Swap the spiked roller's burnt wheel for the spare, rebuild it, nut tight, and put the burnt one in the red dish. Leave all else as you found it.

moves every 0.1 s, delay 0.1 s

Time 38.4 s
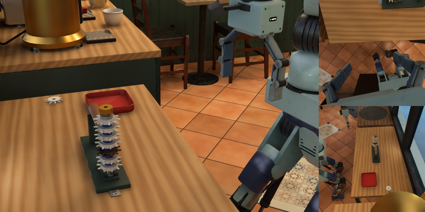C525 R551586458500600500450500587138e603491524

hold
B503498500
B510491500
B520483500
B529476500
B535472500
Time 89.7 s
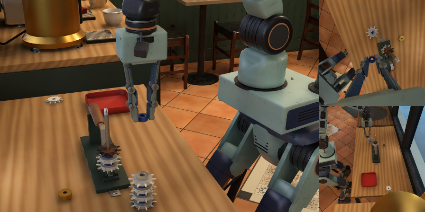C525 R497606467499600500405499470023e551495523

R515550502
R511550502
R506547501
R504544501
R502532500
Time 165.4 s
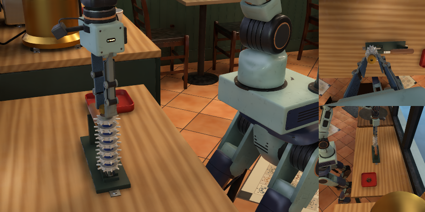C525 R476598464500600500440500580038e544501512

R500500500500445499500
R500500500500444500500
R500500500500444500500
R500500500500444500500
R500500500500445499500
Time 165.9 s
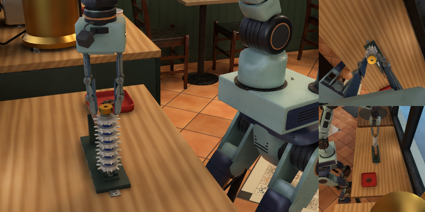C525 R476597464500600500401500488038e541501516

R500500500500445499500
R500500500499444500500
R500500500499445500500
R500500500500445500500
R500500499500444500500
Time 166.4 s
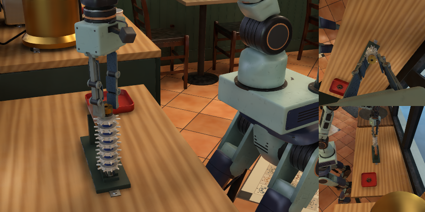C525 R476597465500600500460500408038e538501520

R500500500500444500500
R500500500500456500462
R500500500500474500500
R500500500500490500500
R500500500500497500500
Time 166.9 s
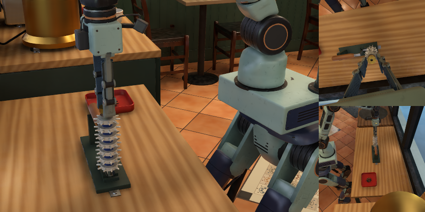C525 R476597464500600500542500409032e536502523

R500500500500512500500
R500500500500535500500
R500500500500551500500
R500500500500555500500
R500500500500556500500
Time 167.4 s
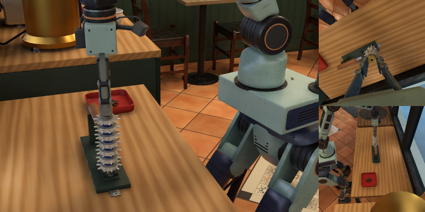C525 R476597465500600500501500400027e537501521

R500500500500556500500
R500500500500555500500
R500500500500555500500
R500500500500556500500
R500500500501556500500
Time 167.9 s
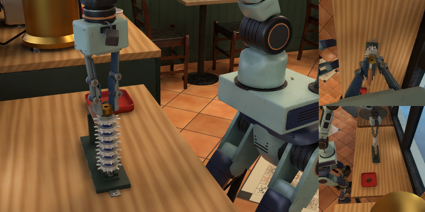C525 R476597465500600500414500449027e540501518

R500501500501556500500
R500501500500556500500
R500501500500555500500
R500501500501555500500
R500501500501556500500
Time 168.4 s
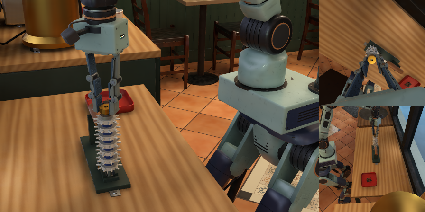C525 R476597465500600500413500549027e543501514

R500501500501556500500
R500501500501555500500e507501490
R500501500501555500500
R500501500501556500500
R500501500501556500500
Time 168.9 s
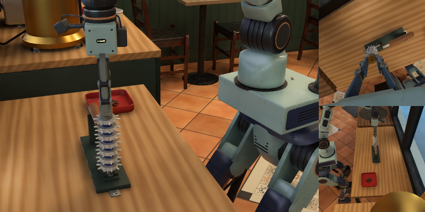C525 R476598464500600499499501600027e546501510

R500501500501556500500
R500501500501556500500
R500501500501555500500
R500501500501555500500
R500501501501555500500
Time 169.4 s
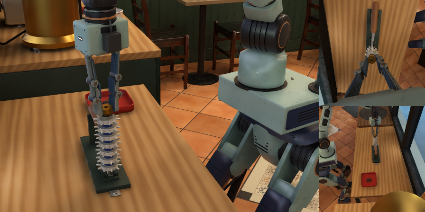C525 R476598464500600499586500551027e548501506

R500501501501556500500
R500500501501544500500
R500500500501522500500
hold
hold
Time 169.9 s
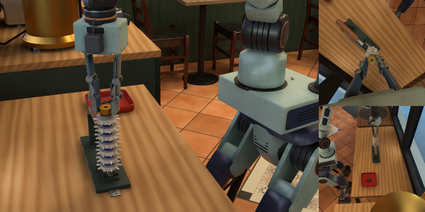C525 R476598464500600500597500475029e551502502

R500500500500502500521
hold
hold
hold
hold
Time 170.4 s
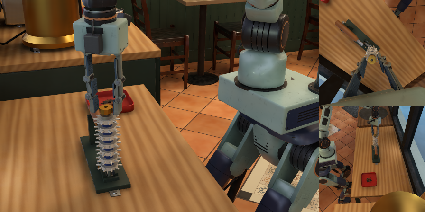C525 R476598465500600500596500473047e551502502

hold
hold
R500495500
R500488500
R500476500
R500466500
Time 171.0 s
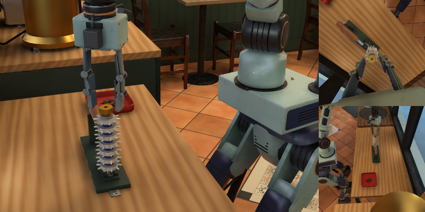C525 R476594464500600500596500473050e551502502

R500461500
R499463500
R499473500
R500484500
R500493500
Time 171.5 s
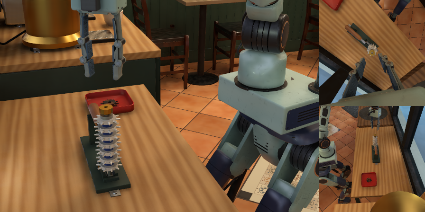C525 R476576465500600500596500473050e553500506

hold
hold
hold
hold
hold
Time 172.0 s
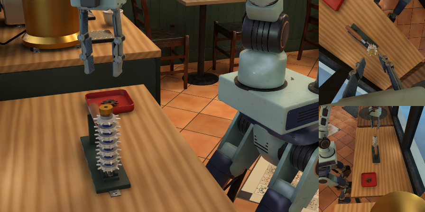C525 R476575465500600500596500473050e553500506

hold
hold
hold
hold
hold
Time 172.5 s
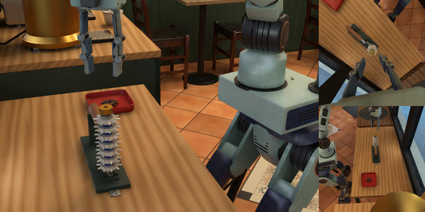C525 R476575465500600500596500473050e553500506

done
